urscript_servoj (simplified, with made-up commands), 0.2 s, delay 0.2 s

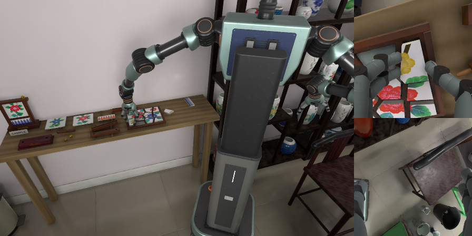R joints -52 52 140 0 -71 127, 274 -381 208, 40 -28 -87, 9 -94 34, 126, tips 0 -75 146, 12 74 147, -12 74 147. L joints -45 61 55 101 -39 -127, 85 698 44, 0 0 -100, -27 96 0, 31, tips 0 25 145, 12 -23 146, -12 -24 146. Torso joints 902. Base. Camera -965 67 946, 77 23 -60, 28 -96 0
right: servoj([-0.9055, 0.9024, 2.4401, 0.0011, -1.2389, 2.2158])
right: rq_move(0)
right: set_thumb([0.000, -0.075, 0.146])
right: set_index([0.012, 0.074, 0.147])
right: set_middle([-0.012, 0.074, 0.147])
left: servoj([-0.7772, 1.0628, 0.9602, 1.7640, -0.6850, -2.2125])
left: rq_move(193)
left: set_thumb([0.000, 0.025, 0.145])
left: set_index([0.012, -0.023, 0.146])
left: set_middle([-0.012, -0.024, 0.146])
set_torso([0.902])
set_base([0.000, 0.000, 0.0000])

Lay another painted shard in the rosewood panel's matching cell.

left: servoj([-0.7229, 1.0284, 0.9157, 1.7271, -0.7062, -2.2310])
left: rq_move(194)
left: set_thumb([0.000, 0.026, 0.145])
left: set_index([0.012, -0.024, 0.146])
left: set_middle([-0.012, -0.025, 0.146])
